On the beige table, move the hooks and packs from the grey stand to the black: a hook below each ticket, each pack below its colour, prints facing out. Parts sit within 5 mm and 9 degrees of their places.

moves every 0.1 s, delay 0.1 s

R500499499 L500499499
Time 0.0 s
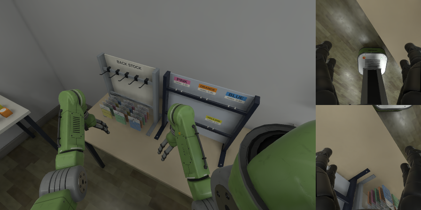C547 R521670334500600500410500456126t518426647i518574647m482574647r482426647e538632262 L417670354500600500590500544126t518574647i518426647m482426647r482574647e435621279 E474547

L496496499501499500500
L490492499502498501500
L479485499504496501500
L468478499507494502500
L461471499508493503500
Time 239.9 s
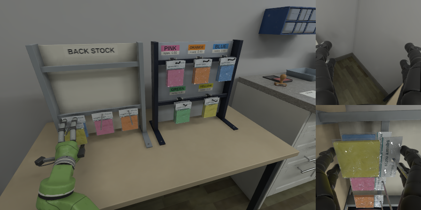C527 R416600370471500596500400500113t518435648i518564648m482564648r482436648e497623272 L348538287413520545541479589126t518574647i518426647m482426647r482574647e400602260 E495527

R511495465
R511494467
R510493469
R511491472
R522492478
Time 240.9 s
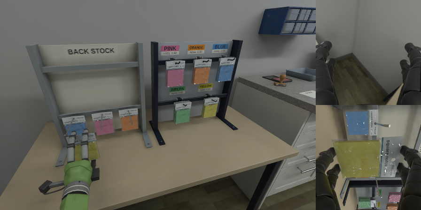C527 R443596349471500596500400500113t518435648i518564648m482565648r482436648e521637258 L348538287413520545541479589126t518574647i518426647m482426647r482574647e399602260 E495527

R554499516
R553499515
R553500516
R553500516
R553499517
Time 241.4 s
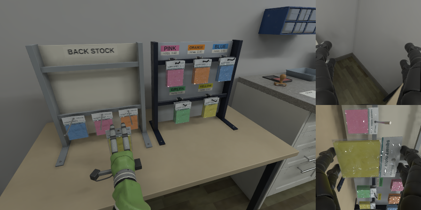C527 R472596358471500596500400500113t518435648i518564648m482565648r482436648e537641254 L348538287413520545541479589126t518574647i518426647m482426647r482574647e399602260 E495527

R551500519
R548500524
R546500529
R544500533
R543499534
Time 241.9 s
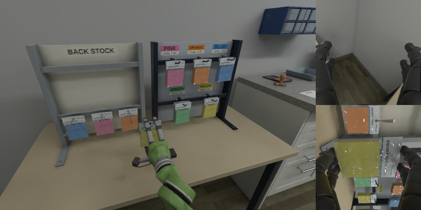C527 R495597370471500596500400500113t518435648i518564648m482565648r482436648e542640253 L347538287413520545541479589126t518574647i518426647m482426647r482574647e399602260 E495527

R545500530
R548500524
R551500519
R553500516
R553499514
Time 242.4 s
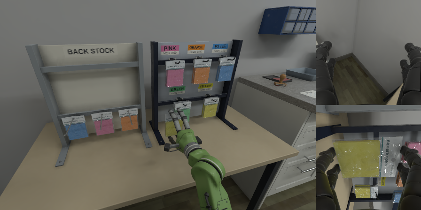C527 R524597386471500596500400500113t518435648i518564648m482565648r482436648e547639262 L347538287413520545541479589126t518574647i518426647m482426647r482574647e399602260 E495527

R553500514500501500500
R553501515
R553500515
R552499514
R552499514
